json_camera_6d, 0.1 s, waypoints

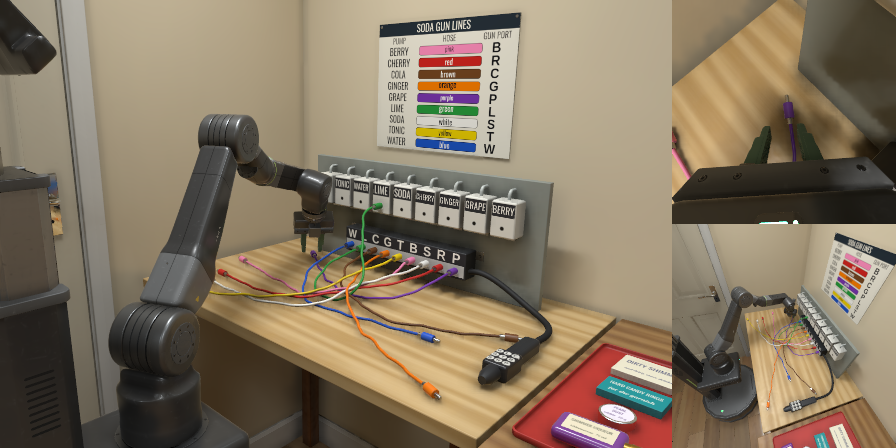R -71 68 1630, -8 76 65, 99 -3 15, 36. Base. Camera 501, 1 -97 -24
{"arm": {"position": [-0.071, 0.068, 1.630], "rotation": [-0.130, -0.652, 0.747, 0.989, -0.027, 0.149], "gripper": 0.036}, "base": [0.000, 0.000, 0.000]}

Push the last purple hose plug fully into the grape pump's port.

{"arm": {"position": [-0.063, 0.089, 1.645], "rotation": [-0.099, -0.652, 0.752, 0.993, -0.018, 0.115], "gripper": 0.020}, "base": [0.001, 0.000, 0.000]}
